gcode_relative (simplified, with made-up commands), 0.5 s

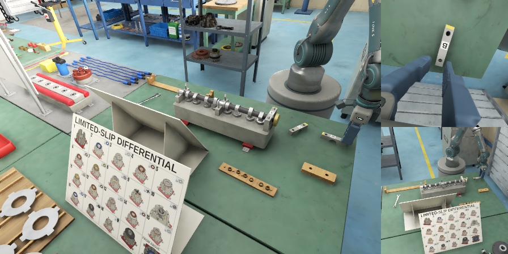R 336 233 42, -5 0 -100, -100 8 5, 30. Base. Camera 1151 114 633, -61 -46 -64, -56 83 -7

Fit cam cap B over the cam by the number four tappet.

G91 G1 X2.4 Y-1.4 Z-24.8 A0.4 B-0.4 C0.5 S30.1
